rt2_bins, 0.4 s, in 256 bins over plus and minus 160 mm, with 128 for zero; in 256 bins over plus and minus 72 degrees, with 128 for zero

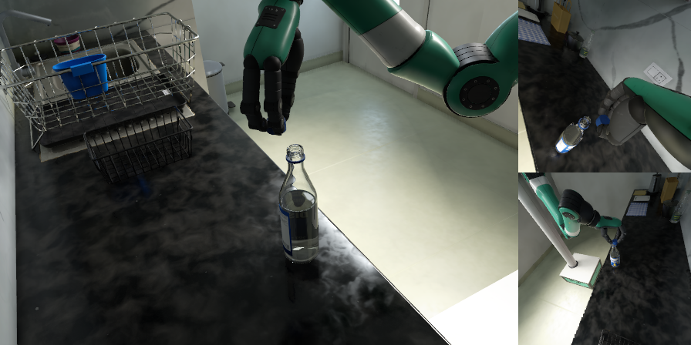R 661 -228 282, 8 5 -100, 81 58 9, 20, tips 22 39 153, 35 79 154, 8 79 154. Camera 912 306 602, -30 -75 -58, -90 43 -10

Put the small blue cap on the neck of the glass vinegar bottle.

0 117 147 119 128 128 131 244 128 128 128 128 128 128 128 128 128
